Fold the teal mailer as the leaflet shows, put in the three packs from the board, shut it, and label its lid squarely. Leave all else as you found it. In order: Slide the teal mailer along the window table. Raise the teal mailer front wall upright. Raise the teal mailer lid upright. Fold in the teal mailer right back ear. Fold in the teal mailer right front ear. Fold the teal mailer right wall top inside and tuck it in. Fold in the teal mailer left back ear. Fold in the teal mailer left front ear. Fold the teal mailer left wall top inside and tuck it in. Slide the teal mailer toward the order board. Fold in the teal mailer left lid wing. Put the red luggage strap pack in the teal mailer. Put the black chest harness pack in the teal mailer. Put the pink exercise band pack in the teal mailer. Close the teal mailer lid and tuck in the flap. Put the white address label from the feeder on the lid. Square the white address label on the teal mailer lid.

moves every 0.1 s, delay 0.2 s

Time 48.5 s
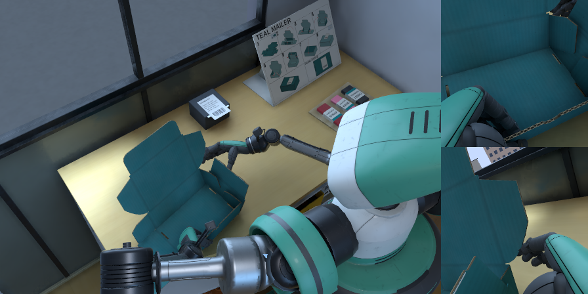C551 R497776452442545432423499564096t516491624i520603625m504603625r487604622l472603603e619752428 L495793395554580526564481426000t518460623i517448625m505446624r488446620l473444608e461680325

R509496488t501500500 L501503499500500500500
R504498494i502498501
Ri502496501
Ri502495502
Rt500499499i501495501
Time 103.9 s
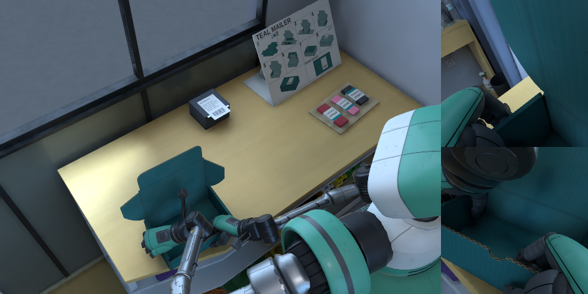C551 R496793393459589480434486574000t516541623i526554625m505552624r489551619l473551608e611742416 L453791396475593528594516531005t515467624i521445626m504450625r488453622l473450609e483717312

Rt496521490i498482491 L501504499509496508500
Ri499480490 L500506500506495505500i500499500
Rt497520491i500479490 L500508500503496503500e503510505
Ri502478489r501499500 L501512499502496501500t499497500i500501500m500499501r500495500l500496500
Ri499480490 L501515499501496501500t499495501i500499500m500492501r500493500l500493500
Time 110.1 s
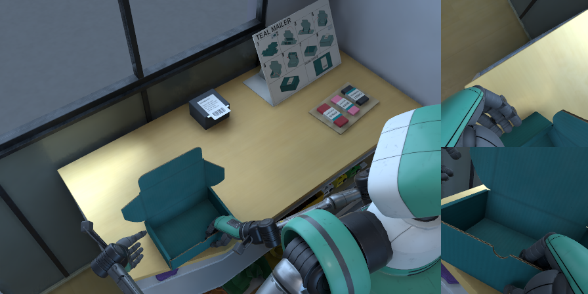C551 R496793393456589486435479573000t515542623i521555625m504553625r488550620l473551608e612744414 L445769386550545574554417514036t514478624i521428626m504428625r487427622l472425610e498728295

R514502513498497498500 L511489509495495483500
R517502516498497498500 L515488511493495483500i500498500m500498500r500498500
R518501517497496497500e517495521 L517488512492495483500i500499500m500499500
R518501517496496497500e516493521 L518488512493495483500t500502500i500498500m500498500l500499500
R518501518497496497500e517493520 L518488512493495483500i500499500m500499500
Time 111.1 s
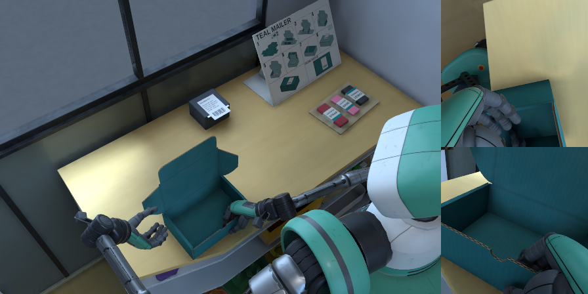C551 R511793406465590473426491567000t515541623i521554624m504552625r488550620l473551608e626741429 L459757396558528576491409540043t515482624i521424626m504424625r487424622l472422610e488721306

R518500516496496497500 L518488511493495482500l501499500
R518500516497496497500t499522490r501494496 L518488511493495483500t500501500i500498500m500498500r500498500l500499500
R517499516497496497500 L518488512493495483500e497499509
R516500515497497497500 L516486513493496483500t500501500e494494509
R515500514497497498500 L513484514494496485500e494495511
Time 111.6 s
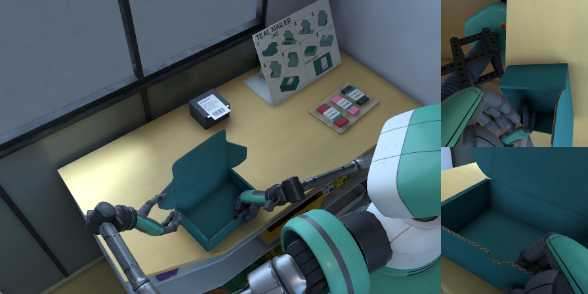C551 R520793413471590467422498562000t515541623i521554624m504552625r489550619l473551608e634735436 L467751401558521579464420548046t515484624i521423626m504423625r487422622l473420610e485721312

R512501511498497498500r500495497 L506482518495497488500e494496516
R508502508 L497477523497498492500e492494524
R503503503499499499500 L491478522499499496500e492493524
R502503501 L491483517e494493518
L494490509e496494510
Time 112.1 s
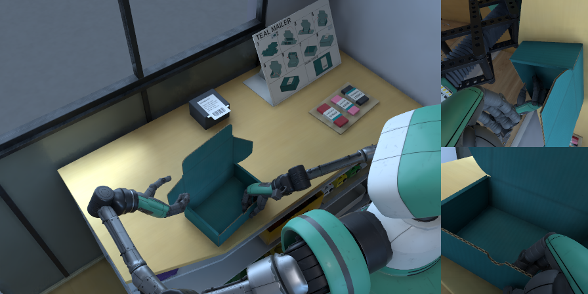C551 R526793419476589462419503558000t515541623i521553624m504552624r488550619l473551608e640730441 L472742410558516580443437553048t515484624i521422626m504421625r487421622l472420610e482718319

hold
L499499501
R501504500
hold
hold
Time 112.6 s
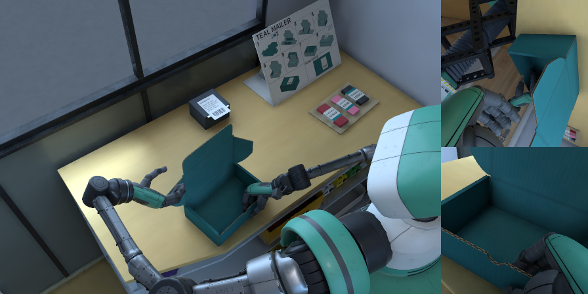C551 R527793419476589461418503558000t515541623i521553624m504552624r488550619l473551608e640730441 L469737415558515580443438553048t515484624i521422626m504421625r487421622l472420610e480716325

L503500502
L507500506
L514500514
L520500521
L523500523500501501500
L522501522502501502500
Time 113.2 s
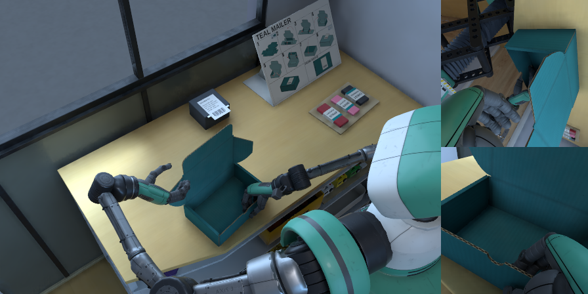C551 R527793419476589461418503558000t515541623i521553624m504552624r488550619l473551608e640730441 L473737419557515580443437553048t515484624i521422626m504421625r487421622l472420610e480717325

L516501516505501506500
L510502509509500509500
L504503503511500512500
L502503500513500513500
L500503499513500514500
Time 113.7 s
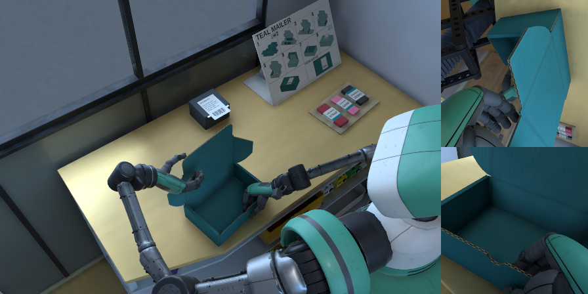C551 R527793419476589461418503558000t515541623i521553624m504552624r488550619l473551608e640730441 L482738427557514581450428547048t515484624i521422626m504421625r487421622l472420610e481719327

L501504499513500514500
L501503499513500514500
L501503499513500514500
L501503498513500514500
L502503498513501514500
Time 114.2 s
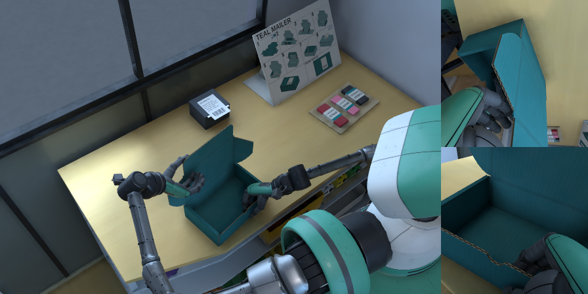C551 R527793419476589461418503558000t515541623i521553624m504552624r488550619l473551608e640730441 L482739427554507584470408527048t515485624i521422626m504421625r487421622l472420610e482717316

L503504497513502514500
L503504497514502514500
L503505497514502514500
L503506497513502514500t496497500
L502507498513502514500i502498500
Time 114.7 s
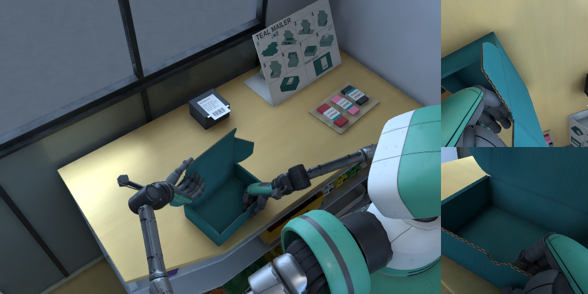C551 R527793419476589461418503558000t515541623i521553624m504552624r488550619l473551608e640730441 L484740425556500583494400504050t518487624i520423625m504421625r487421622l472420610e485717307

L502509498513502514500t495495500i503497500
L502511497513502515500t494494500i503496500
L502512497513502515500t494494500i503495500
L502515498513502514500t494494500i502494500
L501518498512503513500t494494500
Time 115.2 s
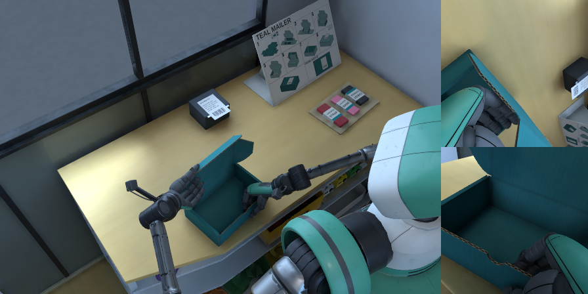C551 R527793419476589461418503558000t515541623i521553624m504552624r488550619l473551608e640730441 L486743423560497580519404481049t517487625i521425625m504421625r487421622l472420610e492724301

L501522498509503510500i502493500
L500525499505501506500t494495499
L498523499502501503500t493495499i502493501
L496517497
L490507491501501501500t495494498i500496500
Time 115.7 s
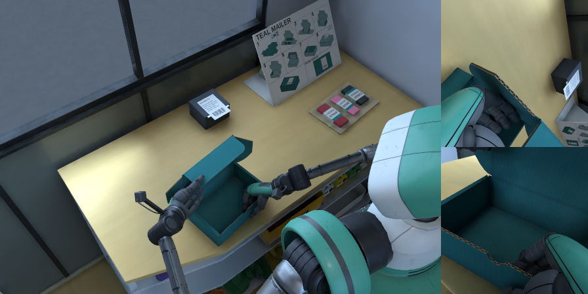C551 R527793419476589461418503558000t515541623i521553624m504552624r488550619l473551608e640730441 L487751422563495578535413466049t516486625i522421625m504421625r487421622l472420610e501733298

L484497484502500501500
L476491476501500501500i499500500
L470489470t500496499i499501500l500499500e502493490
L466488468t503501501i499503500
L466489469500500500500t504504501m500499500
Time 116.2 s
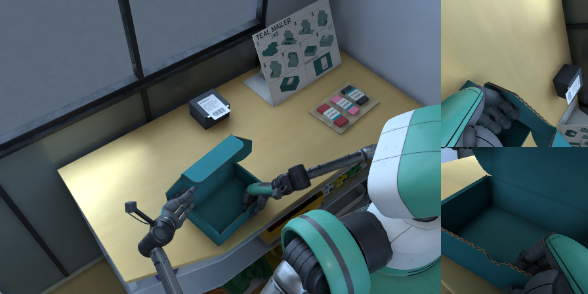C551 R527793419476589461418503558000t515541623i521553624m504552624r488550619l473551608e640730441 L479751414563495577537414465047t510481623i522417626m504421625r487421622l472420610e503734295

R501503500498501499500 L472494476500499504500t504505501i500502500
R501503501497501498500 L479499486501497509500
R500504501497500497500 L485503495502497514500r500499500l500499500
R500504501497500497500 L490506500502497517500
R500504501497500496500 L491506502503496518500t500501500
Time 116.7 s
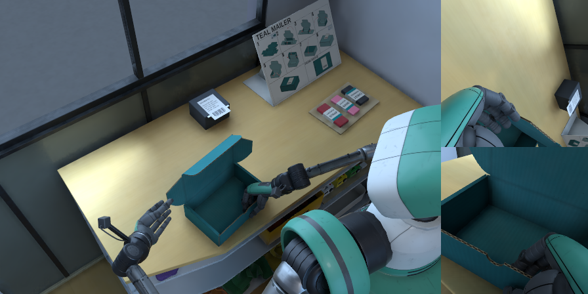C551 R527793419477589459419506558000t515540623i521553624m504552624r488550619l473551608e640730442 L465748401561501579545418465050t514485624i521420626m504421625r487421622l472419610e504732292

R501504501497500496500t498523489m501495497 L492507503503496518500i500499500m500499500r500499500
R501504501496500497500 L491507503503496518500l501499500
R500504501496501497500 L492507503503497519500
R501504501496501496500 L492507502503497519500t500501500r500499500
R501504500496500496500 L492507502503496519500e509506499
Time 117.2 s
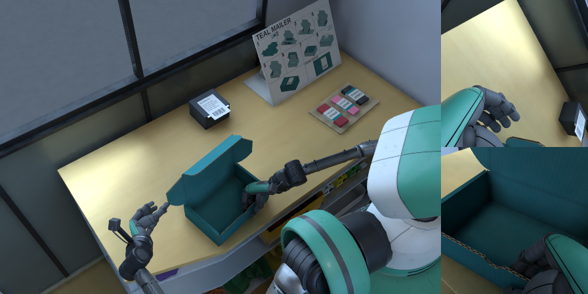C551 R526793419482588455419512557000t515540623i521553624m504552624r488550619l473551608e637728442 L460752402554515583571439465051t515486624i521420626m504420625r487419622l472417610e509735291

R501504500496500497500 L492508503503496518500i500499500m500499500l500499500
R500504500496500497500 L492508503503496518500
R500504500496501497500 L492507503503496519500t501501500r500499500
R501504500496500497500e495496501 L492508503502496519500
R501504500496500497500 L493508502502496518500
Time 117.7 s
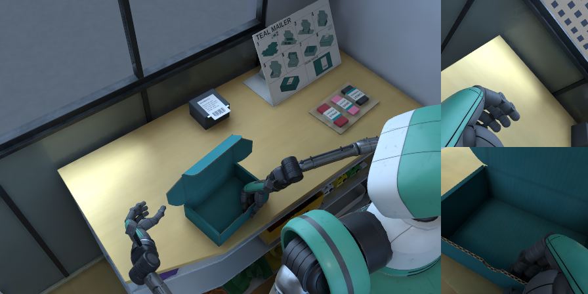C551 R526793419487586451420520557000t514539624i521552623m505552624r488550619l473551608e635726443 L455756404541527587589469467053t514487624i521419626m504419625r487419622l473416610e514739291

R501505501495500497500t500525489i499484492m500495498 L493507502503496517500t500501500
R501504500496501497500 L494506502502497513500
R501504500497501498500 L496505502501498509500
L497503501501499505500
Ri501483491r501495497
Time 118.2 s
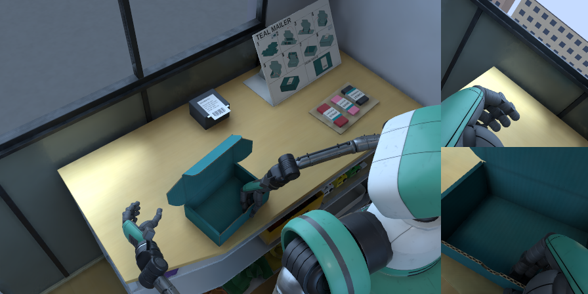C551 R526793419490585448421525556000t514539624i519551623m504552624r488550619l473551608e632724443 L451760405527533590596497472054t515488624i521419626m504419625r487418622l473416610e520745294

hold
hold
Rt501526488i500485492r501496498 L502503506
L504506512
L510509520
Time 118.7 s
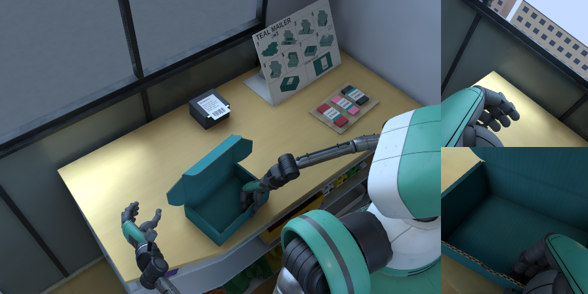C551 R526793419491585448421525556000t514539624i520551623m504552624r489550618l473551608e632724443 L450761405526533591596500473054t515488624i521419626m504419625r487418622l473416610e521746295

Ri502483491r500497498 L517509523
R502505500498500499500 L523506518
L526502508
Ri501484492 L526501496
L525500488t501504500i500499500m500498500r500499500l500499500
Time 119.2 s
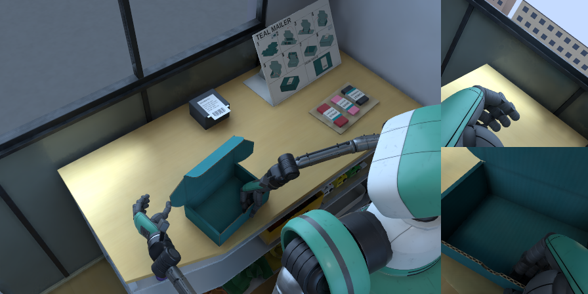C551 R526793419491585448421526556000t514539624i519551623m504552624r489550618l473551608e632724443 L458764414526533591596500473053t515487624i521419626m504419625r487418622l473416610e522748298

L525500487500503500500
R501504499 L525500492500506499500t502505500
L521501501500511499500t501505500
L518501509500515500500t501504501i500501500m500502500r500501500l500501500e478488495
Rt502527488i500485493r500498499 L514500515499517500500t501505501
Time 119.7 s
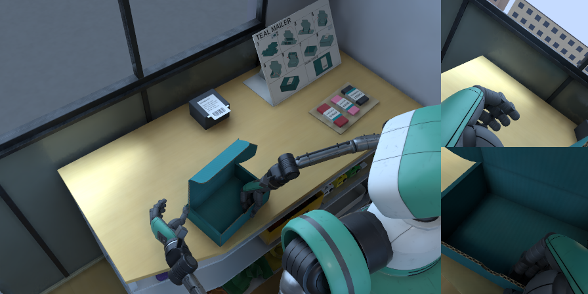C551 R527793419491585448421526555000t514539624i519551623m504552624r489550618l473551608e632724443 L471764409531532589595500467054t515486624i521418626m504417625r487417622l473415610e529747291

L512499519500518500500t501501501i500503500m500503500r500503500
L510499520500517500500t501498500i500501500m500501500r500503500l500503500
Ri498488494m500496498 L507499517500514500500t501489498i499505499m500502499
L498500506500509500500t501481497i499509499m501504499
Rt502527488i497489495 L488500495500505500500t501480496i499511499m501506499
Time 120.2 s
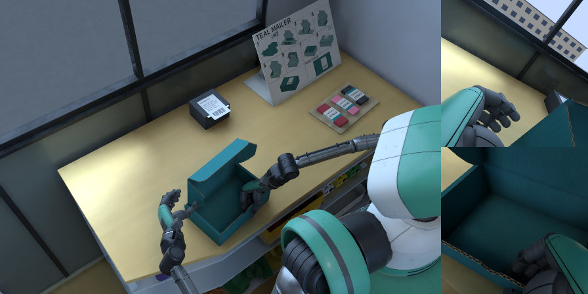C551 R526793420491585448421526556000t514538624i523551623m504552624r489550618l473551608e632724443 L478764416554533578582500443051t515486625i521420626m504420625r487420622l473417610e519745295

L478500482t499508501i500498501m500501501
R502504500 L473499474t499517502
R506503503500500502500 L474500473t499518502
R511503507503500504500t503527488i497487494 L479500478t500506501m500499500
R519501513506500507500 L488500487
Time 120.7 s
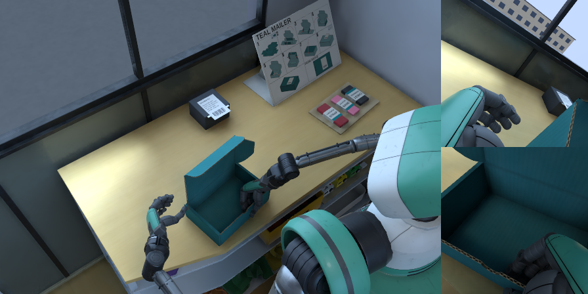C551 R527793420491585448421526556000t514539624i523552624m504552624r489551618l473551608e632724443 L470764410561533572576500435045t515483624i521423626m504423626r487421622l473419610e516746298

R525499517508500510500t501521491i497490495m500497499r500499499 L495500495t500499500
R524499517508500510500t500507498i499496499m500499500r500500499 L499500499
R519498513507500509500t499499500i500499500m500501500r500501500
R511498508506500506500t499498500i501500500r500502501l500501500
R505499503504500504500t499501499i500498499m500500499r500500501l501500500
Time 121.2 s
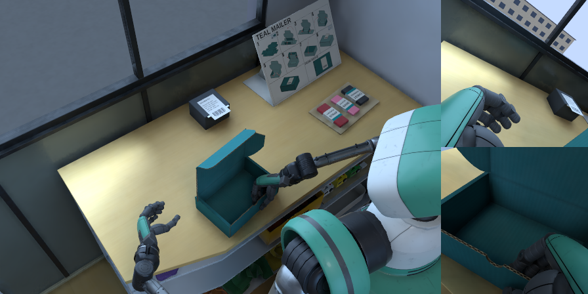C551 R536793427479589458419508557000t515539624i523554625m504553624r489550617l473551608e646725445 L466764405561533572576500435048t515485624i521422626m504422625r487421622l473419610e516745297

R501499500502500503500t500501499i500499499r500501500l500501500
R501499500501500502500t500499499i500502499m500503500r500502500l500503500
R500499500501500502500t500492500i501510500m500510501r500510501l499511500
R501498500502500502500t500496500i500507500m500506501r499506502l500506500
R502495501t500492501i499510501m500509501r499511503l499512501
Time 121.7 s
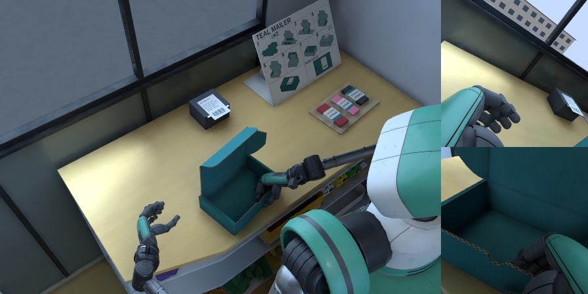C551 R538792429474589463418500558004t515536623i523555624m504554623r489553618l473553608e652727444 L465764405561533572576500435048t515485624i521422626m504422625r487421622l473419610e516745297

R503490503501500501500t500497501i498504501m500505501l500508501e504492504
R505482507t500492501i498508501m500510501r500512502l500510501
R508474510t500498500i498502500m500503500r500504501l500504500
R510471511t500494500i499507500m500507500r500507500l500508500
R509471511t500495500r500504500
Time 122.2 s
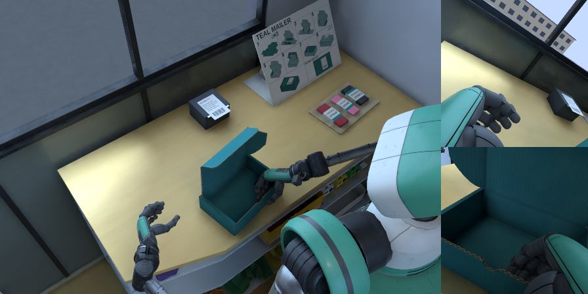C551 R539787431472589465418497558026t515526625i522567625m504567625r488568621l473568610e655725445 L465764405561533572576500435048t515485624i521422626m504422625r487421622l473419610e516745297

R507478509
R504485506
R502493502
hold
hold
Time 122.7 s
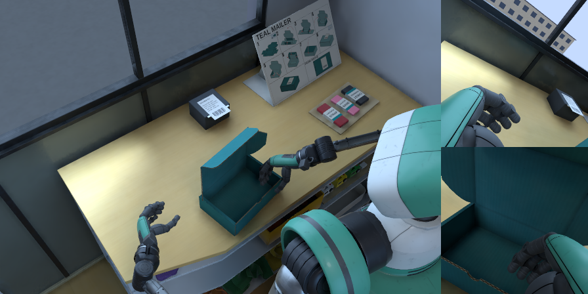C551 R543776435472589465418497558036t515521625i521572625m504572625r488573622l473575610e660717448 L465764405561533572576500435048t515485624i521422626m504422625r487421622l473419610e516745297

hold
R501497499501500499500t500497500i500503500m500503500r500503500l500503500
R502492499503501498500t500498500i500502500m500502500l500502500
R505487499505501497500t501495500i500505500m500505500r500505500l500505500
R507484498506502496500t501498500i500502500m500502500r500502500l500502500
R509483499507502494500t500494500i500505500m500505500r500505500l500505500
R510484500507502494500t500498500i500502500m500502500r500502500l500502500
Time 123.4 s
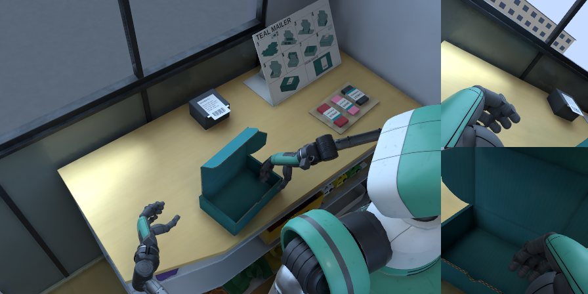C551 R544773435473591468419497558041t514519625i521575625m504575625r488575622l473577610e661716448 L465764405561533572576500435048t515485624i521422626m504422625r487421622l473419610e516745297

R511486501506502494500t500494500i500506500m500506500r500506500l500506500e501487504
R512487502506502494500t500498500i500502500m500502500r500502500l500502500
R513488502506502494500t500493500i500506500m500506500r500506500l500503500
R513489502506502494500t500498500i500501500m500502500r500502500
R512490503505502495500t500495500i500505500m500505500r500505500l500503500
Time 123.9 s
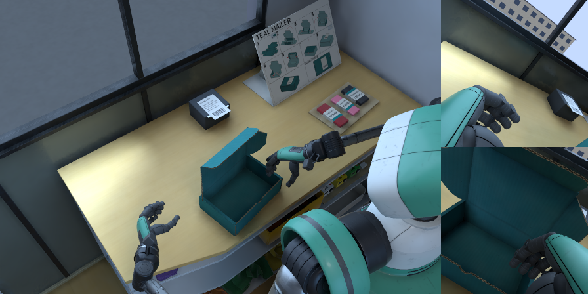C551 R550765436482597481421498561054t515512625i521581625m504581625r488582622l473585610e661710450 L465764405561533572576500435048t515485624i521422626m504422625r487421622l473419610e516745297

R510491503504502495500
R508493502503501496500l500503499
R505495501
R503497500501500499500
R501499500
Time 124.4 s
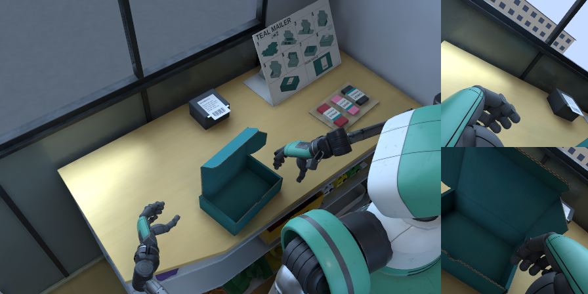C551 R556760437490599490423499564064t515507625i521587625m504587625r488587622l473588610e662707451 L465764405561533572576500435048t515485624i521422626m504422625r487421622l473419610e516745298

hold
hold
hold
R499499505500502500500
R497497517500507501500
R495494535501514503500e500509498
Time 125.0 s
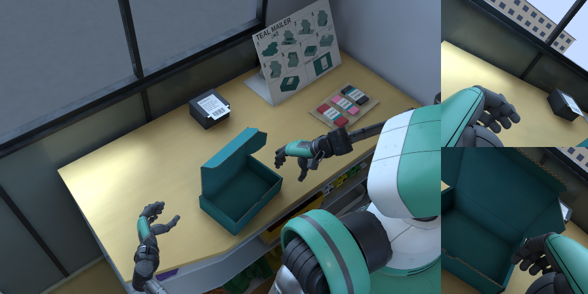C551 R557760438491599491423499564065t515507625i521587625m504587625r488587622l473589609e663706451 L465764405561533572576500435048t515485624i521422626m504422625r487421622l473419610e516745298

R496492554502522505500e500516496
R502492572502529506500e501521494
R513493586502536506500e502523492
R529499594501541506500e503527489
R548506596499546505500e504527488
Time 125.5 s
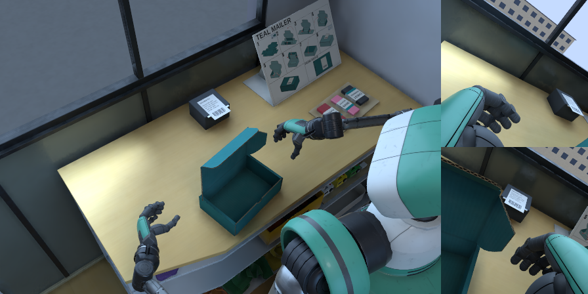C551 R556756464482598497451493587065t515507625i521587625m504587625r488587622l473589609e663711449 L465764405561533572576500435048t515485624i521422626m504422625r487421622l473419610e516745297

R568517591498549503500e505527486
R584525580497549501500e506526485
R593533563496547499500e507525484
R595537545495544497500e507522484
R588536528495538496500e506518486
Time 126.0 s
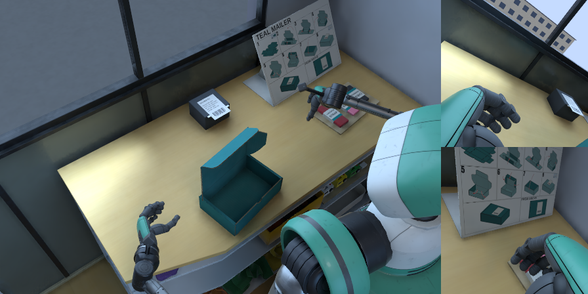C551 R587764509480597510530497595065t515507625i521587625m504587625r488587622l473589609e665725443 L465764405561533572576500435048t515485624i521422626m504422625r487421622l473419610e516745297

R573530514496530496500e505514488
R552522505497521496500e503510491
R529512502499512497500
R511505501
R502501500500501499500
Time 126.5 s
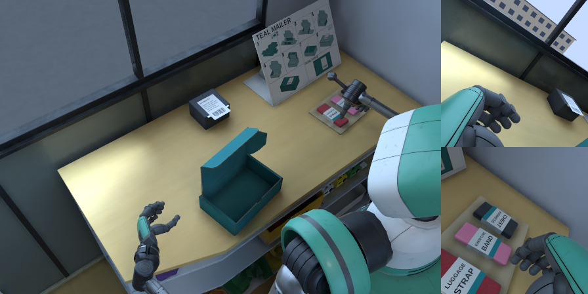C551 R624779520490599510575501566065t515507625i521587625m504587625r488587622l473589609e668733436 L466764405561533572576500435048t515485624i521422626m504422625r487421622l473419610e516745297

hold
hold
R495501504
R489504509
R481507515500499500500
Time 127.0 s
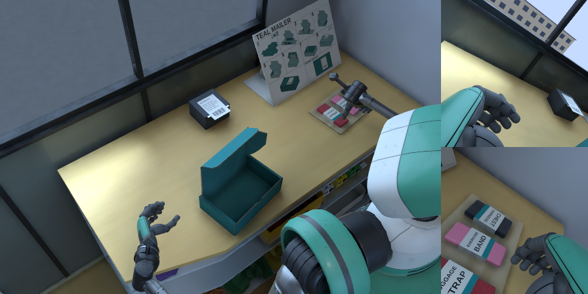C551 R625780520492599510577500564065t515507625i521587625m504587625r488587622l473589609e668734436 L465764405561533572576500435048t515485624i521422626m504422625r487421622l473419610e516745297

R477510518
R479515516
R485519511
R492522506501499500500
R498522502
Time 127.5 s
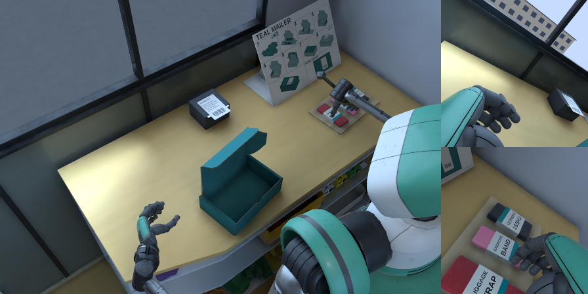C551 R616785528492599509576500565065t515507625i521587625m504587625r488587622l473589609e656733440 L465764405561533572576500435048t515485624i521422626m504422625r487421622l473419610e516745297

R500517501
R500511500
hold
hold
R500500500
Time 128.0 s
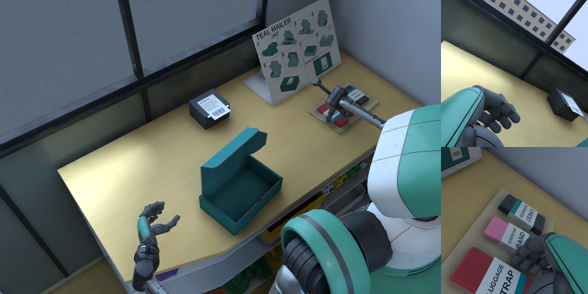C551 R614794529492599510576500565065t515507625i521587625m504587625r488587622l473589609e650734439 L466764405561533572576500435048t515485624i521422626m504422625r487421622l473419610e516745297

Rt500502500i500497500m500497500r500497500l500495500
Rt500508500i500491500m500492500r500492500l500493500
Rt500501500i500499500m501500500r500494500l500495500
Rt500505500i500498500m500499500r500495500l500496500
Rt501510499i500495500m500497500r500496500l500496500
Rt501515498i499491499m500494499
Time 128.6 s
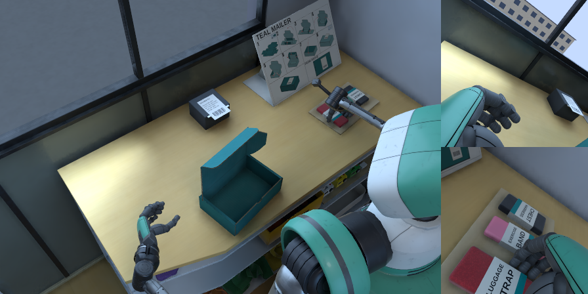C551 R614794529492599510576500566057t515511625i521582625m504583625r488581622l473583609e650734439 L465764405561533572576500435048t515485624i521422626m504422625r487421622l473419610e516745297

Rt501514498i500492499r500497500
Rt500513498i500491499m500495499l500496500
R500499500m500495500
R500496500
R500493500t500513498r500497500
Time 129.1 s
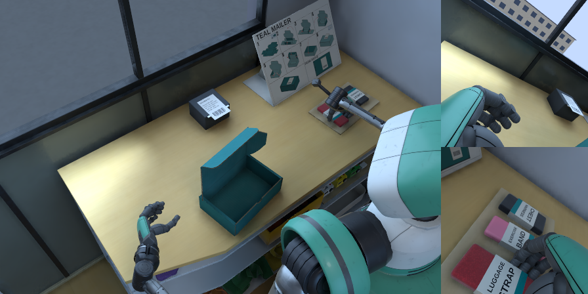C551 R614794529492599510576500566047t516517624i521579625m504579625r488578622l473577609e650734439 L465764405561533572576500435048t515485624i521422626m504422625r487421622l473419610e516745297

R501487499
R504482497
R509479493
R514479488
R519480484e531500495
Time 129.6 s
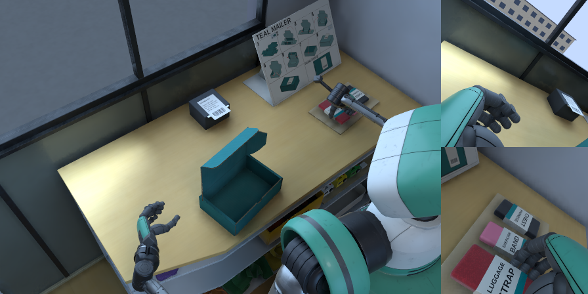C551 R615789529492599510576500566047t516516624i521578625m504578625r487578622l473576609e652733439 L465764405561533572576500435048t515485624i521422626m504422625r487421622l473419610e516745297

R521483482e533499494
R518488485
R512492490
R506496495
hold
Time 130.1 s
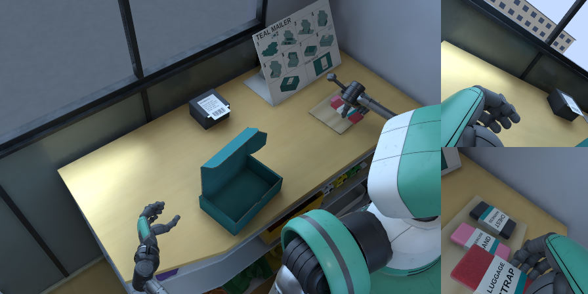C551 R624780521492599511576499566047t516516624i521578625m504578625r487578622l473576609e667734436 L466764405561533572576500435048t515485624i521422626m504422625r487421622l473419610e516745297

R500499500
hold
hold
hold
R498499499500499500500
R488498496500495500500
